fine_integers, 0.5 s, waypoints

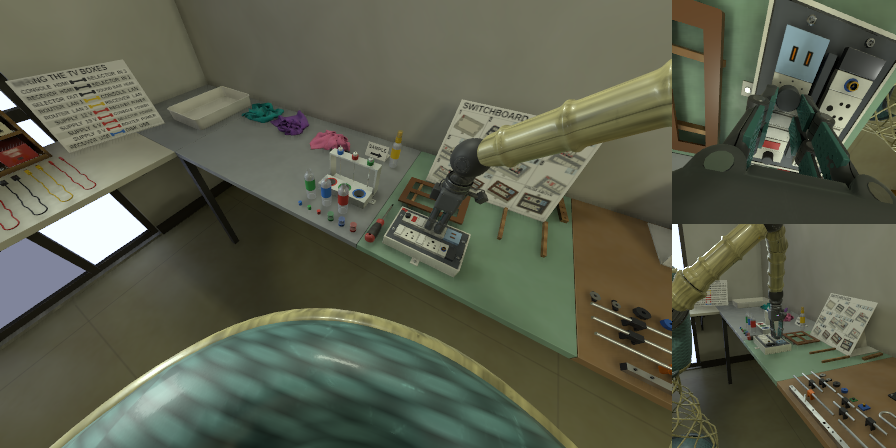R 637 -132 71, 0 0 -100, -97 24 0, 26. Base. Camera 123 23 602, 60 20 -77, 31 -95 0
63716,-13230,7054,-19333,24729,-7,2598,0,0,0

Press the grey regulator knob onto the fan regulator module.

63739,-13255,7223,-19325,24722,10,4098,-1,7,0
